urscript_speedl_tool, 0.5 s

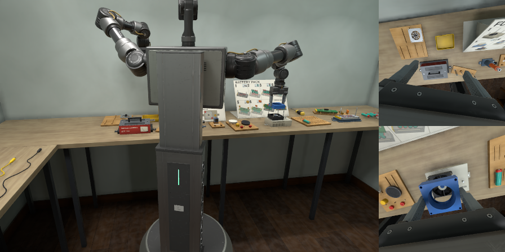R 602 409 1603, 0 100 0, 99 0 16, 80. L -300 217 1645, 0 100 0, 98 0 -19, 110. Base. Camera 1356, 0 34 94, 100 0 0

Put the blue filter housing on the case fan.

speedl(in_tool([-0.003, 0.001, 0.020, -0.01, 0.00, 0.01]), a=5) # right
rq_move(100) # right
speedl(in_tool([0.000, 0.000, 0.000, 0.00, 0.00, 0.00]), a=5) # left
rq_move(0) # left
set_base([0.000, 0.000, 0.000])
